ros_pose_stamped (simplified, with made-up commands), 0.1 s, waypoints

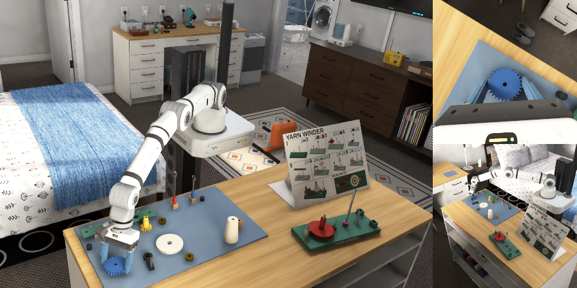R 548 -647 889, 15 -21 -97, -82 -57 0, 73. Base. Camera 1436 -959 1811, -71 52 -47, 56 83 8
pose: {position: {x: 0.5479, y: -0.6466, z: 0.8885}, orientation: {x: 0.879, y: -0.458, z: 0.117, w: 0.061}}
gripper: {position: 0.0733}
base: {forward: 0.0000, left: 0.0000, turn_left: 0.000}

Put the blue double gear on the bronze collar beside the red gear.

pose: {position: {x: 0.5492, y: -0.6437, z: 0.9172}, orientation: {x: 0.879, y: -0.458, z: 0.117, w: 0.061}}
gripper: {position: 0.0634}
base: {forward: -0.0001, left: 0.0000, turn_left: 0.000}
